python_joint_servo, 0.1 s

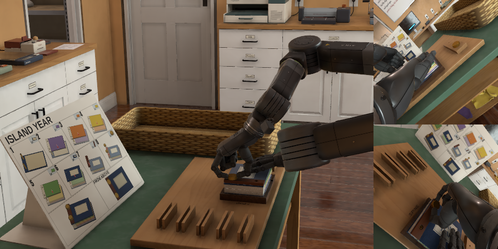R joints 92 35 -105 109 46 -66 83, 501 -94 71, 0 0 -100, 100 9 0, 11, tips 17 29 107, 19 64 108, 7 45 62, -10 42 56, -22 41 51. L joints 76 -7 -110 101 -165 85 -77, 377 -179 22, 27 -10 -96, -90 33 -29, 30, tips 55 -104 75, 26 -143 97, 4 -153 102, -18 -145 97, -40 -121 88. Torso joints 279. Base. Camera 390 1337 667, 15 -94 -29, -99 -15 -3
right.servo_j([1.604, 0.606, -1.840, 1.904, 0.798, -1.158, 1.456])
right.gripper.move(0.011)
right.move_thumb(0.017, 0.029, 0.107)
right.move_index(0.019, 0.064, 0.108)
right.move_middle(0.007, 0.045, 0.062)
right.move_ring(-0.010, 0.042, 0.056)
right.move_little(-0.022, 0.041, 0.051)
left.servo_j([1.325, -0.119, -1.917, 1.761, -2.872, 1.479, -1.349])
left.gripper.move(0.030)
left.move_thumb(0.055, -0.104, 0.075)
left.move_index(0.026, -0.143, 0.097)
left.move_middle(0.004, -0.153, 0.102)
left.move_ring(-0.018, -0.145, 0.097)
left.move_little(-0.040, -0.121, 0.088)
torso.move(0.279)
base.move(0.000, 0.000, 0.000)

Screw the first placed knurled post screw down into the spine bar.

right.servo_j([1.568, 0.455, -1.789, 1.827, 0.836, -1.537, 1.890])
right.gripper.move(0.000)
right.move_thumb(0.019, 0.040, 0.102)
right.move_index(0.020, 0.051, 0.101)
right.move_middle(0.007, 0.045, 0.063)
right.move_ring(-0.010, 0.043, 0.056)
right.move_little(-0.021, 0.041, 0.052)
left.servo_j([1.326, -0.118, -1.911, 1.759, -2.856, 1.473, -1.357])
left.gripper.move(0.027)
left.move_thumb(0.056, -0.104, 0.075)
left.move_middle(0.004, -0.147, 0.108)
left.move_little(-0.040, -0.123, 0.085)
torso.move(0.277)
